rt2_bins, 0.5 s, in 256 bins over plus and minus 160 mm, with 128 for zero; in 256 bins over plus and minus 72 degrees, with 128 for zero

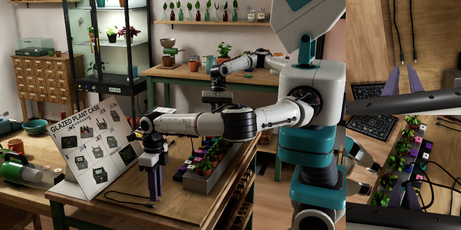R 413 -1 135, -10 45 -89, 98 21 0, 12. L 462 462 66, 0 0 -100, 8 -100 0, 24. Base. Camera -57 1386 721, 41 -85 -33, -90 -43 -3

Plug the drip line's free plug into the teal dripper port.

0 128 128 120 128 128 128 255 128 128 128 128 128 128 208 128 128 128
